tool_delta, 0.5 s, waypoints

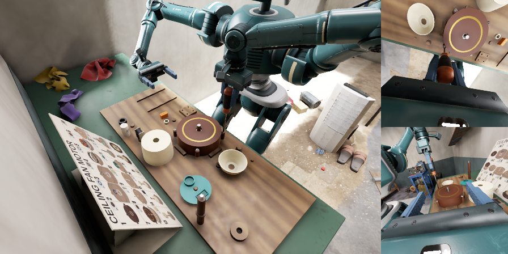R -115 475 742, 63 -1 -77, -77 0 -63, 100. L 123 440 567, -1 100 1, -69 -2 72, 29. Base. Camera 1485, -1 71 71, 100 1 0

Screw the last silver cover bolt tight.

R500500500 L500500506499500448471 B500500500
